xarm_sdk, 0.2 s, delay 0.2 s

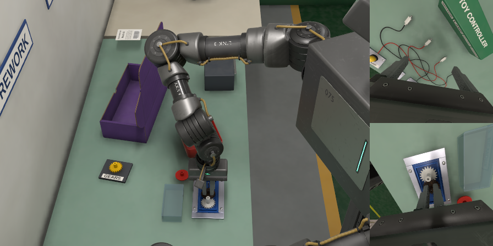R 351 -250 36, 0 0 -100, 92 -40 0, 11. L 669 97 142, 0 0 -100, 19 -98 0, 110. Camera 689 609 1240, -22 -68 -70, -94 35 -4
right.set_servo_cartesian([350.5, -250.2, 35.8, -179.9, -0.1, 66.5])
right.set_gripper_position(83)
left.set_servo_cartesian([669.2, 96.7, 141.9, -180.0, 0.2, 10.8])
left.set_gripper_position(850)

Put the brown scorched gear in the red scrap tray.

right.set_servo_cartesian([349.9, -251.2, 63.8, -179.9, -0.2, 66.5])
right.set_gripper_position(0)
left.set_servo_cartesian([669.1, 96.7, 141.9, -180.0, 0.2, 10.8])
